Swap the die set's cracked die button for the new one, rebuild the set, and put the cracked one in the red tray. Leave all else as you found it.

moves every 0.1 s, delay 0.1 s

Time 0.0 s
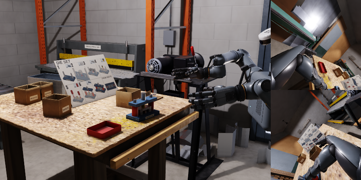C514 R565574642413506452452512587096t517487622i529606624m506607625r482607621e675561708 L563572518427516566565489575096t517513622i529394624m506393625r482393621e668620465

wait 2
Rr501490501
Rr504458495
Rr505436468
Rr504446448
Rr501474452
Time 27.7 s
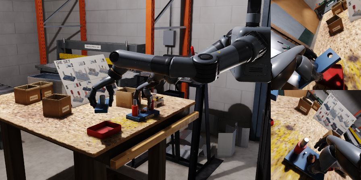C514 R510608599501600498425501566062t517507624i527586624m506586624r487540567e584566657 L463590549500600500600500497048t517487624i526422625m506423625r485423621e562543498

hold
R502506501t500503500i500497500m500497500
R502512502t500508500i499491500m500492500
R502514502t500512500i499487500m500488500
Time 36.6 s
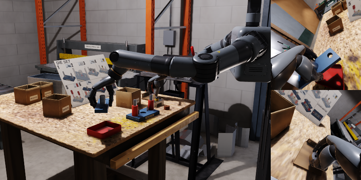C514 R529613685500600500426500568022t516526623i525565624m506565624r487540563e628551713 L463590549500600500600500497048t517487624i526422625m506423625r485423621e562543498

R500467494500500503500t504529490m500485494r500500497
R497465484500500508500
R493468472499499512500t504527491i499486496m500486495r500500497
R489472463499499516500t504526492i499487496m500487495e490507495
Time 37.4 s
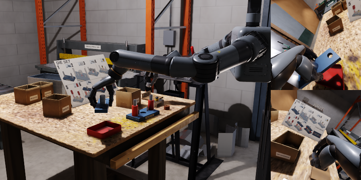C514 R519591659466594499430475567023t517525623i525564625m506565624r487541558e618557707 L463590549500600500600500497048t516487624i526423625m506422625r485423621e562543498

R483494452499499508500r500501499e467518472
R484497451500499503500t503522494r500501499e464515468
R485500450500499498500t503523493i499488497e463511464
R488505449500499494500e463507461
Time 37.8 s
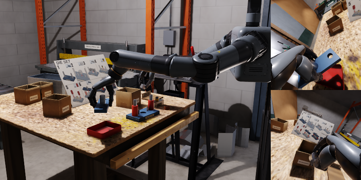C514 R511590637461592498430472566023t517525623i525564624m506565625r486542557e603564693 L463590549500600500600500497048t516487624i526423625m506422625r485422621e562543498

R490508449500500490500e465504458 Lt504466491i499519496r499504499
R494511450500500487500e468502455
R498514452500499484500e473500454
R502517455500499483500e478500455
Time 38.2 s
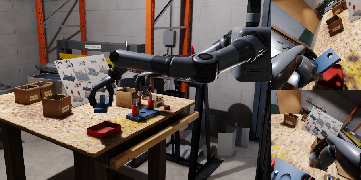C514 R507596615480598498426486566023t517525623i525564625m506565625r486543556e588565674 L463590548500600500600500497048t516487624i526422625m506422625r485422621e562543498

R505518459500500485500t502521494i499489497e484500458
R507519469500500489500e491501468
R507519481499500493500
R505519492499500496500
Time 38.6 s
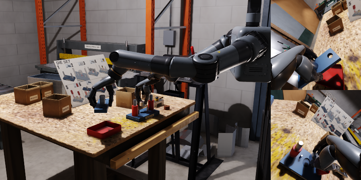C514 R510606600499600498425500566023t516525623i525564625m506565625r486543556e584566659 L463590548500600500600500497048t516487624i526422625m506422625r485422621e562543498

R503517499
R503510501t503520494i499490496m500490496
R502503501500500501500 Lt504466492r499504500
Lr499504500
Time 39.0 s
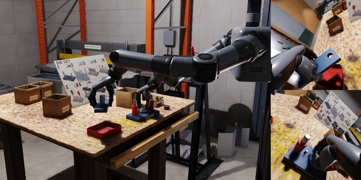C514 R510611600500600498425501566023t517525623i525565625m506565625r486543556e585567658 L463590549500600500600500497048t516487624i526422625m506422625r485422621e562543498

R502498500 Lr499504500
Rt503523493i499488496m500489495 Lr499504499
Lr499504499
Rt503524492m500488495 Lr499504499
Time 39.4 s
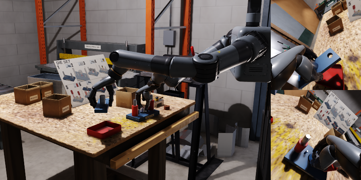C514 R510611600500600498425501566023t517525623i525564624m506565624r486543556e585567658 L463590549500600500600500497048t517487624i526422625m506423624r485423621e562543498

R502502500 Lr499504499
R502507499t503525492i499487496 Lr499504500
R502507500 Lr499504500
R502505501 Lr499504500
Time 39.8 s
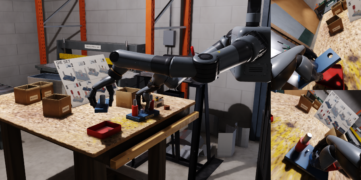C514 R510613600500600498425501566023t517526623i525564624m506565625r486543556e585568657 L463590549500600500600500497048t517487624i526422625m506423624r485423621e562543498

R502504500 Lr499504499
R502501500 Lr499504499
Lr499504499
Lr499504499
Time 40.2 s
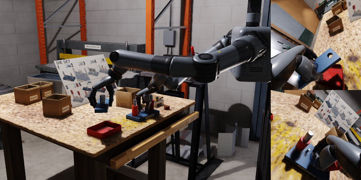C514 R510615600500600498425501566023t517526623i525564624m506565624r486543556e585568657 L463590549500600500600500497048t517487624i526422625m506423624r485423621e562543498

Lr499504499
Lr499504500
R502500500t502519495i499490498m500491497 Lr499504500
Rt501506499i500497499m500497499 Lr499504500
R502499500t500499500i500501500m500501500 Lr499504499
Rt500499500i500501500m500501500 Lr499504499
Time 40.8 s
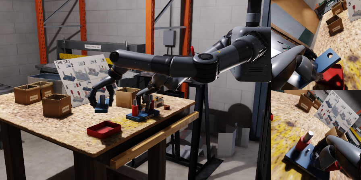C514 R510615600500600498425501566024t517525623i525565625m506566625r486543556e585568657 L463590549500600500600500497048t517487624i526422625m506423624r485423621e562543498

R502497500t500498500i500502500m500502500 Lr499504499
R502488500t500498500i500502500m500502500 Lr499504499
R502477501t500495500i501506500m500506500r500499502 Lr499504499
R505467507500500502500t500490500i501512500m500512500r500499505e497491512 Lr499504500
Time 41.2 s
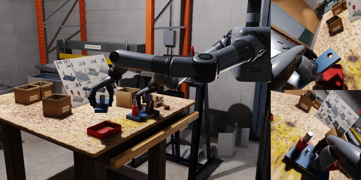C514 R510612599500600498425501566029t517522623i525568625m506568625r486542556e585567658 L463590549500600500600500497048t517487624i526422625m506423624r485423621e562543498

R510461515500500504500t500486500i502516500m500516500r500499505e500492522 Lr499504500
R517463525499500507500t500486500i501516500m500515500r500499505e508498532 Lr499504500
R523469534499500508500t500491500r500499505e516503540 Lr499504499
R527477540499500507500r500499505e523504544 Lr499504499
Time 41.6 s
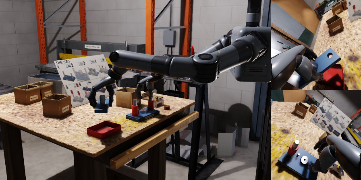C514 R515596607492600497425496565060t517508623i527585625m506585625r487541562e588566671 L463590548500600500600500497048t517487624i526422625m506423624r485423621e562543498

R529486543499500506500e528504544 Lr499504499
R528497545500500502500e531502542 Lr499504499
R525506546501500498500e532500538 Lr499504499
R520515546502500495500 Lr499504500
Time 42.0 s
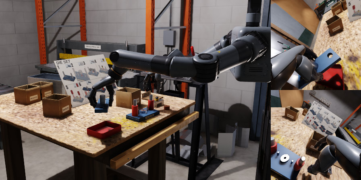C514 R526592626485599496425492565066t516505623i527588625m506588625r487540566e601567690 L463590549500600500600500497048t517487624i526422625m506423624r485423621e562543498

R516522544502500492500 Lr499504500
R510527539502500491500 Lr499504500
R505529533502500492500 Lr499504499
R503526522502500495500 Lr499504499
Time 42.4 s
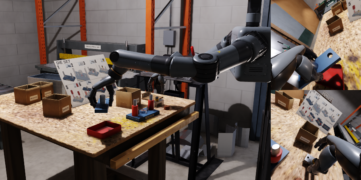C514 R531603644497600499424498565066t516505623i527588625m506588625r487540566e612567699 L463590549500600500600500497048t517487624i526422625m506423624r485423621e562543498

R502521511e506499504 Lr499504499
R502511504 Lr499504499
R502503502500500500500 Lr499504499
Lr499504499
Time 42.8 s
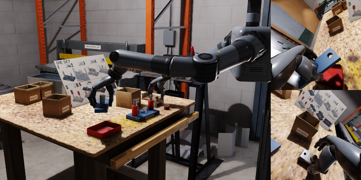C514 R531610649500600500424500565066t516505623i527588625m506588625r487540566e614566700 L463590549500600500600500497048t517487624i526422625m506423624r485423621e562543498

Lr499504500
Lr499503500
Lr499504500
R502500500t500504500i500498500m500497500 Lr499504499
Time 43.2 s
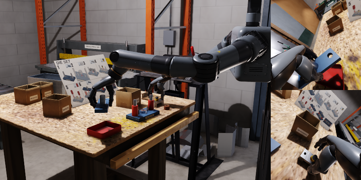C514 R531610649500600500424500565066t516505623i527588625m506588625r487540566e614566700 L463590549500600500600500497048t517487624i526422625m506423624r485423621e562543498

R502504499t500510500i499492500m500492500 Lr499504499
R503509498t500513500i499489500m500488500 Lr499504499
R503511499500501500500t500512500i499489500m500488500 Lr499504500
R503511500t500510500i499488500m500487500 Lr499504500
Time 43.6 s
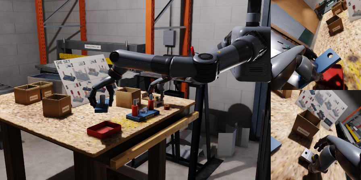C514 R531613648500600500424500565047t516515624i527580625m506579625r487540566e614568699 L463590549500600500600500497048t517487624i526422625m506423624r485423621e562543498

R502508500t500509500i499488500m500489500 Lr499504500
R502504500500500501500t500508500i499494500m500494500 Lr499504499
Rt501499500i500499500m500498499 Lr499504499
Rt502511497i500494498m500494497r500500499 Lr499504499
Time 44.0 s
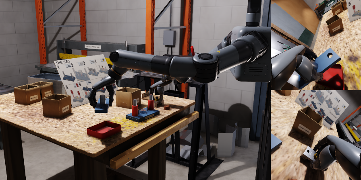C514 R531616648500600500425500566032t516521624i526570625m506570626r487540566e615569698 L463590549500600500600500497048t517487624i526422625m506423624r485423621e562543498

Rt503523494i499488497m500487495r500500497 Lr499504499
Rt503531489i499483495m500483493 Lr499504499
R502493500t503530490m500484494r500500497 Lr499504499
R502484499t503531489i499483495m500483494r500500497 Lr499504500
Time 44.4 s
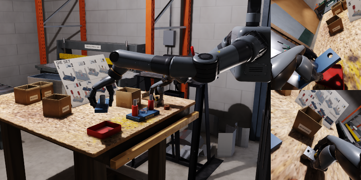C514 R531616648500600500424500566030t517523623i526570625m506569624r487540564e615569698 L463590549500600500600500497048t517487624i526422625m506423624r485423621e562543498

R498470496 Lr499503500
R496459492t503531490r500500497e484490498 Lr499503500
R490455485t503529491r500500497e476489492 Lr499504499
R484457479t503527492i499485496m500484494e470491484 Lr499504499
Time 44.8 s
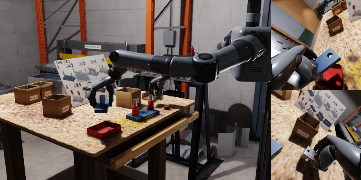C514 R530604646500600500424500565030t516523623i526569625m506569625r487540561e609565697 L463590549500600500600500497048t517487624i526422625m506423624r485423621e562543498

R479461474t503525493i499486497m500485495r500501497e466491478 Lr499504499
R476464471t503523493i499487497m500487495e464490474 Lr499504499
R475467470499500501500t503522494i499489497m500488496e465488472 Lr499504500
R476469468t503521495r500501499e468486470 Lr499503500
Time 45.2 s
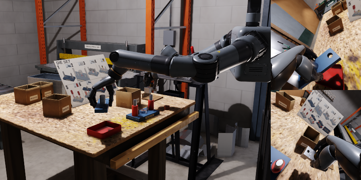C514 R519588634500600500424500565030t516522623i526569625m506569625r487541557e593561686 L463590549500600500600500497048t517487624i526422625m506423624r485423621e562543498

R478472465t503520495i499490497m500489496r500502499e470485467 Lr499503500
R481475462e472485464 Lr499504499
R487483458499500501500t502521494e477488464 Lr499504499
R493492456t502524493i499488497m500488495e483491465 Lr499504499
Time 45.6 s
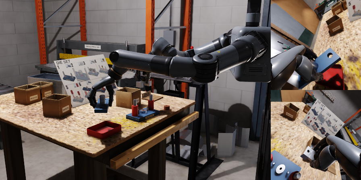C514 R509578618500600499424501565030t517522623i526569625m506569625r486543556e581555670 L463590549500600500600500497048t517487624i526422625m506423624r485423621e562543498

R500509460t502526493i499487497m500487495e491500470 Lr499504499
R506523468t503528491i499486496m500486494e497508477 Lr499504500
R508533479e503513487 Lr499503500
R507537489e506514494 Lr499503500
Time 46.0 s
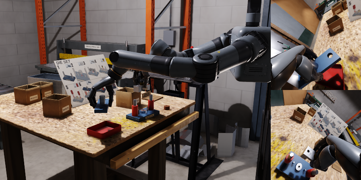C514 R509585601500600499424501565030t517522623i526569625m506569625r486543556e579557660 L463591548500600500600500497048t517487624i526422625m506423624r485423621e562543498

R506533496t502527492m500486495e506512498 Lr499504499
R504524499 Lr499504499
R503518500t502526492i499487496m500487495 Lr499504499
R503515500t503524493i499488497 Lr499504499
